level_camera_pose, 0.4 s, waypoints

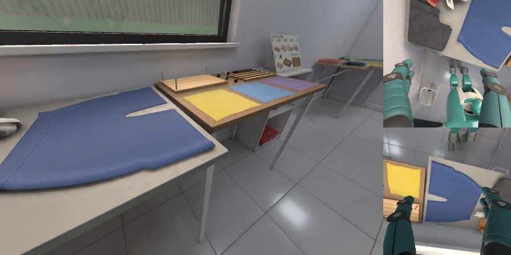R -79 -186 250, 0 100 -1, -70 0 -72, 126, tips 0 -75 146, 12 74 147, -12 74 147. L -443 -208 43, 1 100 0, 70 0 72, 126, tips 0 75 145, 12 -74 147, -12 -74 147. Base. Head -46 34. Camera 1047, 0 56 83, 100 0 0
R480454313500600499430500428126t500500500i500500500m500500500 L389448261501600500570500572126t500500500i500500500m500500500 B500500500 E500500

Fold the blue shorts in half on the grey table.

R479465313500600500430500428126 L388459261500600500570500572126 E505500
